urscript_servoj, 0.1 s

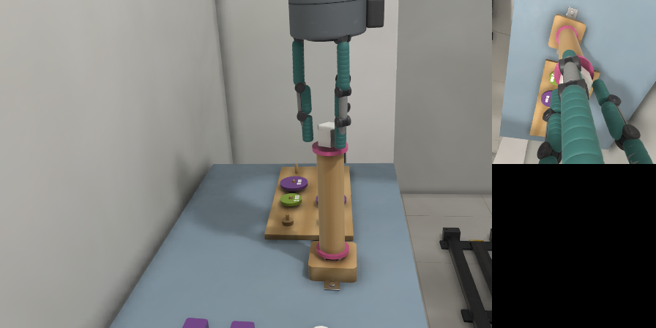R joints 10 -29 31 102 -15 56 -147, 569 91 238, 1 0 -100, 48 88 0, 46. Torso joints 836. Base. Camera 529 752 476, 23 -89 -39, -97 -21 -9
servoj([0.1814, -0.5076, 0.5333, 1.7718, -0.2590, 0.9700, -2.5726])
rq_move(163)
set_torso([0.836])
set_base([0.000, 0.000, 0.0000])

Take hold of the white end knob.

servoj([0.1889, -0.5180, 0.5349, 1.7686, -0.2591, 0.9718, -2.6492])
